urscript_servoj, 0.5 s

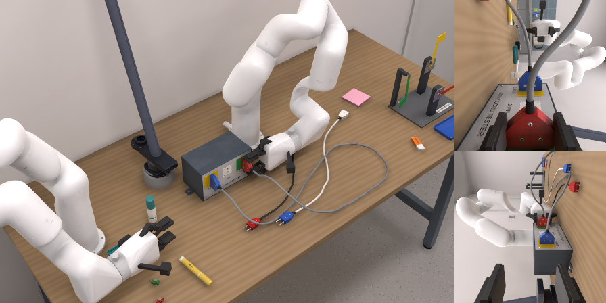R joints 95 -28 -124 160 51 74 -73, 278 -185 928, -6 100 0, 0 0 -100, 52. L joints -28 29 -5 158 52 88 -98, 212 207 876, -9 -100 0, -1 0 100, 46. Camera 1166 -759 2190, -54 49 -68, 68 73 -1
servoj([1.6529, -0.4952, -2.1691, 2.7917, 0.8836, 1.2838, -1.2794]) # right
rq_move(106) # right
servoj([-0.4842, 0.5005, -0.0905, 2.7660, 0.9145, 1.5318, -1.7057]) # left
rq_move(123) # left

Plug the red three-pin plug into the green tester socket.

servoj([-0.4842, 0.4998, -0.0875, 2.7646, 0.9128, 1.5313, -1.7024]) # left
rq_move(161) # left
